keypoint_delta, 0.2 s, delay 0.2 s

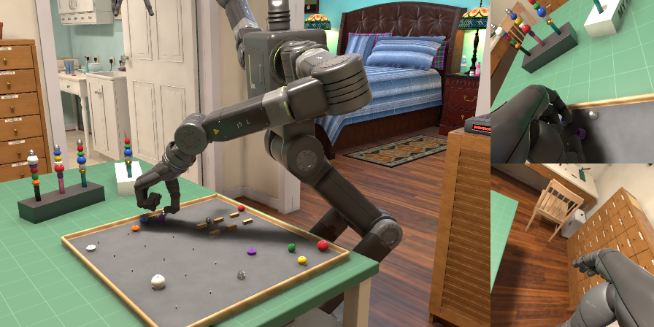R -381 -56 1678, 0 100 0, -97 0 -26, 96, tips 15 -12 123, 21 106 124, 4 106 125, -13 107 122, -28 104 102. L -196 398 974, 0 100 0, 93 0 -37, 10, tips 17 -29 106, 17 -65 108, 7 -43 74, -10 -40 66, -21 -39 60. Base. Camera 423, 0 28 96, 100 1 0

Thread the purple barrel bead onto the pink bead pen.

R500500500 L501521500496501501504501498t500500500i500500500m500500499l500500500 B500500500
